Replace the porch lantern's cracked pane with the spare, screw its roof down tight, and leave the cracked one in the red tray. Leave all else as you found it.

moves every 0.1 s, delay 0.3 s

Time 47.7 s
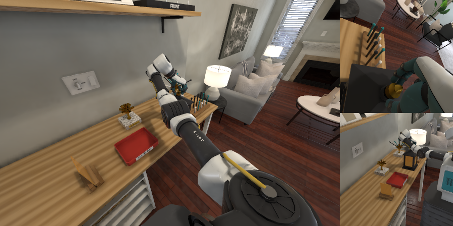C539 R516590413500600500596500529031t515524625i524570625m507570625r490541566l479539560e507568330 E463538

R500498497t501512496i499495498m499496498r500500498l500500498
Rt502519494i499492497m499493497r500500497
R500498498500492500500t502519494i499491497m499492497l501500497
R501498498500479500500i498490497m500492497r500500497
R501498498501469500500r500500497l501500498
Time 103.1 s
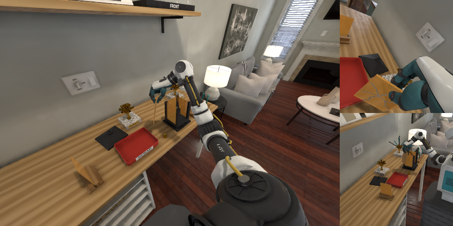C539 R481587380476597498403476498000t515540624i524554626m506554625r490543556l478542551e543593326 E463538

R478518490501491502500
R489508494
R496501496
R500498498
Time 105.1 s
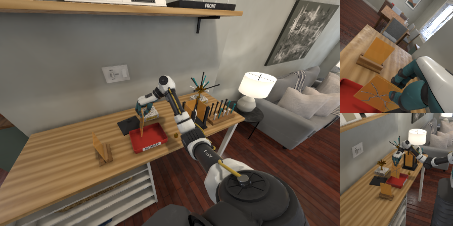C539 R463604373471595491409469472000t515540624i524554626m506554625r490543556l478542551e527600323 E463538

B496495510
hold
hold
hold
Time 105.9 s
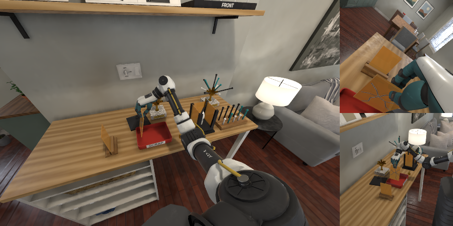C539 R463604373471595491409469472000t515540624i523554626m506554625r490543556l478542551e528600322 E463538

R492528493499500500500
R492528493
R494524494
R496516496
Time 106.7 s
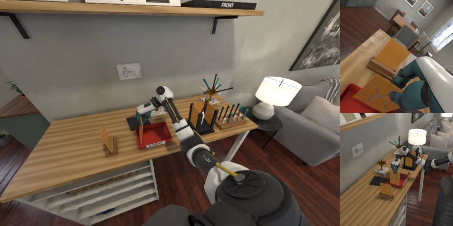C539 R460618371471595490409469472000t514540624i523554626m506554625r490543556l478542551e527607317 E463538

hold
hold
R500498499t501510497i499494498m499495498
Rt499500500i500499500m500499500
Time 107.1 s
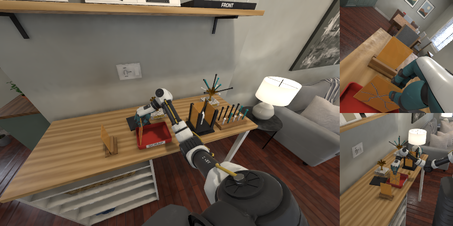C539 R459621370471595490409469472000t514540624i523554626m506554625r490543556l478542551e526607317 E463538

Rt500498500i500502500m500502500
Rt500496500i500504500m500504500
Rt501490499i500511499m500511499r500499502l500499501
Rt501478500i500522500m500521500r500496503l501498505
Rt500482500i500518500m500517500r500499505l500499503
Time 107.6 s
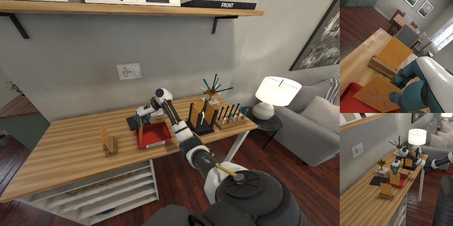C539 R459621370470595490409469472003t514538624i523555626m506556625r490543556l478542551e526607317 E463538

Rt500489500r500499503l501499505
Rr500501505l501499504
Ri501500500
Rl500499502
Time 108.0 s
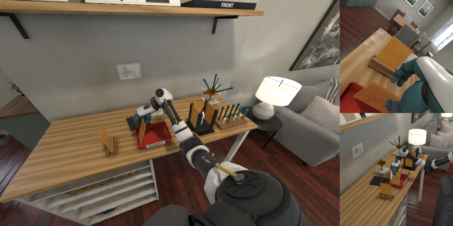C539 R459621370471595490409469472039t515520624i523574626m506574625r490540559l478540555e526607317 E463538

Rr500500502
R502499499l500500501
R506502500
R511504502r500499501
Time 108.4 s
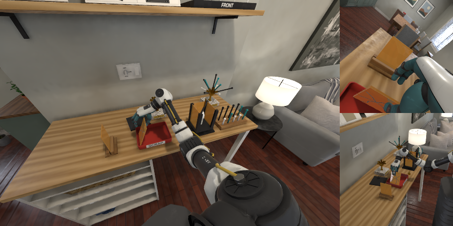C539 R459621370471595490409469472044t515517624i524576626m506576625r490541564l478539559e526607317 E463538

R515505503
R520509505
R524515506
R525520506
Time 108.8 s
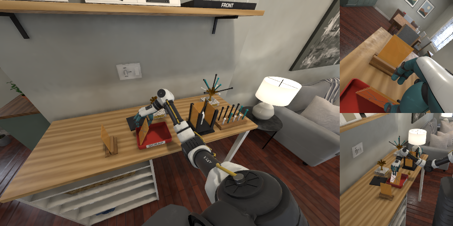C539 R462622371470595490409469472044t515517624i524576626m506576625r490540566l478539560e528607317 E463538

R522523505
R519524504
R516524503
R513523503
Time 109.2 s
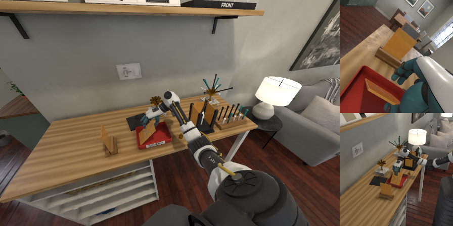C539 R472631374470595490409469472044t515517624i524576626m506576625r490540566l478539560e537608317 E463538

R510522502
R507518501
R505514500
R503510499
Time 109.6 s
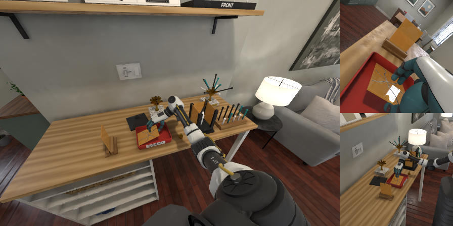C539 R478641376470595490409469472045t515517624i524576626m506576625r490540566l478539560e539608316 E463538

R503507499
R504504500
R506501501
R507498501
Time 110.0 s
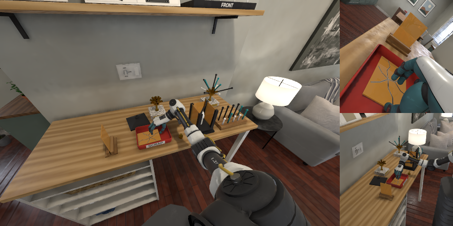C539 R480646377470595490409469472044t515517624i524576626m506576625r490540566l478539560e539609316 E463538

R507495501
R506490500
R503483499
R501477498
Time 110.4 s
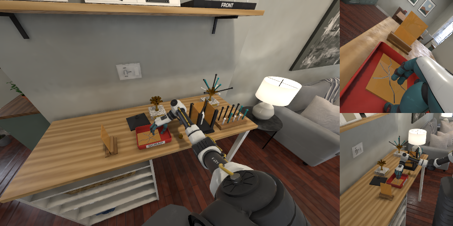C539 R482647378470595490409469472044t515517624i524576626m506576625r490540566l478539560e541608316 E463538

R499472498
R493471497
R481473493500500499500
R466477488500500498500
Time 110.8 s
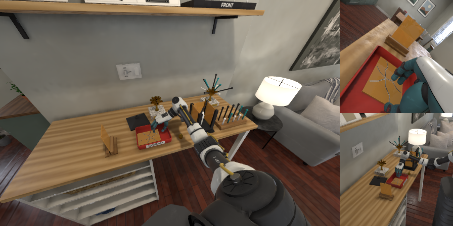C539 R483639378471595490409469472044t515517624i524576626m506576625r490540566l478539560e543607317 E463538

R454478485501499497500
R447478483502499496500
R445478482502499496500
R445478481502499496500
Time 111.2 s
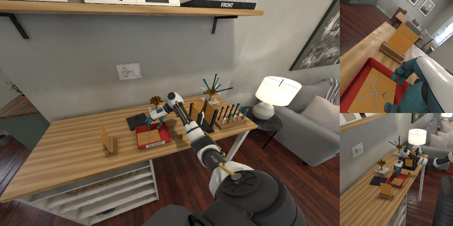C539 R471630374473596490408471472044t515517624i524576626m506576625r490540566l478539560e535607317 E463538

R446478481502498496500
R447477481502498495500
R448476480502498494500
R447474479503497493500
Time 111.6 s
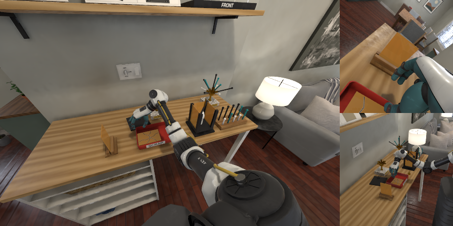C539 R450622368479597492408477469044t515517624i524576626m506576625r490540566l478539560e514606315 E463538

R448474478504497491500
R448474478504497491500
R449477479504497492500
R455481482504498493500
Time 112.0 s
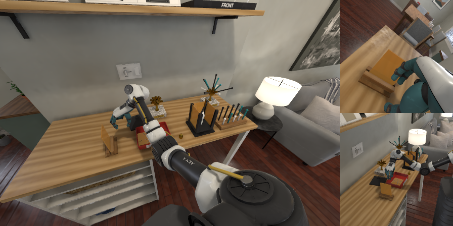C539 R429612360489599495407488465044t515517624i524576626m506576625r490540566l478539560e492597310 E463538

R466487486503498495500
R478491491502499497500
R490495495
hold
